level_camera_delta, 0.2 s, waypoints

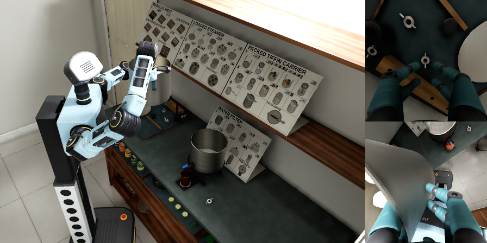R -116 704 1129, -1 96 29, 7 29 -96, 0, tips 19 -7 130, 19 6 130, -19 7 130, -19 -6 130. L -84 1217 1762, 0 100 -1, -98 0 19, 23, tips 19 20 131, 19 -19 131, -19 -20 131, -19 19 131. Base. Camera 1317, 3 62 78, 100 -5 0

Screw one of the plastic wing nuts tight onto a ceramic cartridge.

R499496500504500500500t500525483i500461467m500460462r500540465 L500503500501500499501t500500500i500499500m500500500r500500500 B500500500
